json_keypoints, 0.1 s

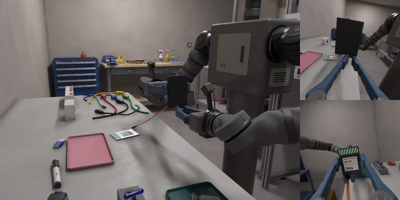R 421 101 1073, 1 99 16, 100 -1 0, 68. L 404 126 1000, -4 -99 -9, -100 4 0, 12. Camera 789 741 1215, -39 -89 -24, -92 40 1
{"right": {"points": [419.0, -17.7, 1054.1, 376.3, 101.3, 1073.2, 464.8, 100.2, 1073.2]}, "left": {"points": [408.6, 245.1, 1011.6, 388.5, 126.2, 1000.3, 420.2, 125.1, 1000.4]}}

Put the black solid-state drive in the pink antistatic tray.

{"right": {"points": [418.9, -17.3, 1050.0, 381.1, 101.8, 1068.0, 459.8, 100.8, 1068.0]}, "left": {"points": [408.7, 245.1, 1004.5, 394.3, 126.0, 993.7, 414.4, 125.3, 993.8]}}
